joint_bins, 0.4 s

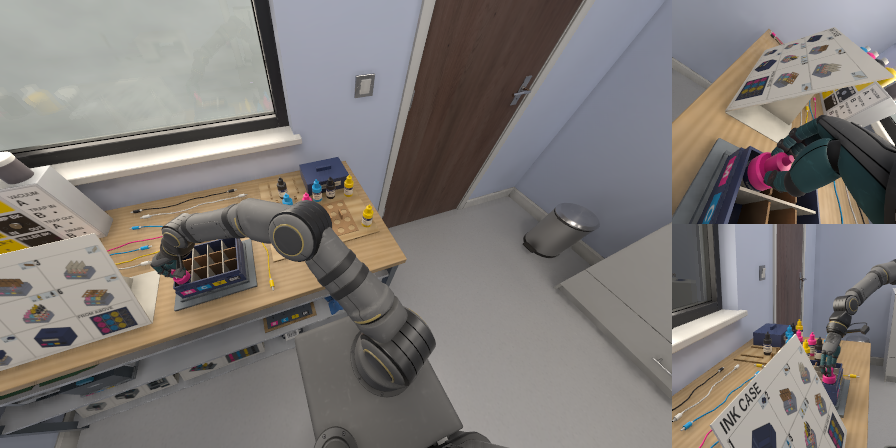R joints -25 52 34 70 -15 29 -21, 446 466 120, 1 2 -100, 33 94 3, 15, tips 13 25 105, 20 53 106, 5 52 106. Torso joints 544. Base. Camera 12 134 711, 59 -21 -78, -33 -94 0

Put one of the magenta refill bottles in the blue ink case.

128 131 127 128 128 125 127 1 128 119 131 129 132 129 128 132 129 128 128 128 128
